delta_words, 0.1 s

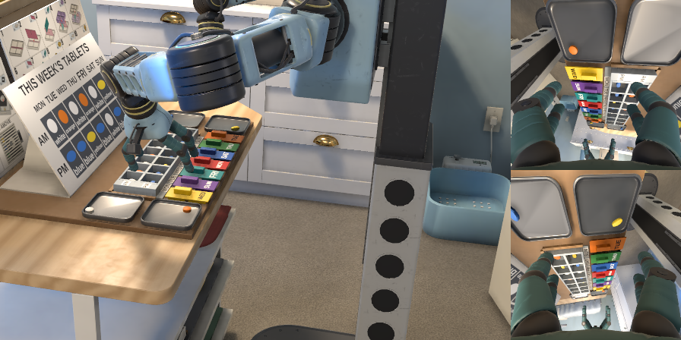R -82 602 1662, 4 89 -45, 97 -14 -19, 112, tips 18 -66 131, 19 66 131, -19 66 131, -19 -66 131. L -155 603 1296, 22 90 38, -96 14 24, 95, tips 19 56 132, 19 -55 131, -19 -56 131, -19 56 131. Base. Camera 1492, 2 43 90, 100 -3 0

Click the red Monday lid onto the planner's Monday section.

R right 0 tipaway 0t500501501i500500500 L right 10 down 5 away 29 tipnear 3 cw 15 tipleft 3 close 18t500490500i500511500m500511500r500489500 B500500500
